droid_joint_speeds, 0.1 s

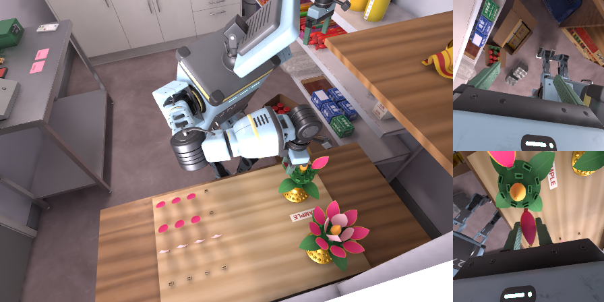R joints 142 25 -96 87 -68 101 5, 512 -129 207, -4 -8 -100, 84 -55 1, 30. L joints 64 129 11 124 148 -107 33, 213 362 341, 0 0 -100, 0 -100 0, 110. Torso joints 392. Base. Camera 737 -523 890, -49 34 -81, 65 76 -7

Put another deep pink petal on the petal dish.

[-0.04, 0.04, 0.04, 0.05, -0.07, -0.04, -0.24, 0.75, 0.01, 0.00, 0.00, 0.00, 0.00, 0.00, 0.00, 0.00, 0.000, 0.000, 0.000, 0.00]
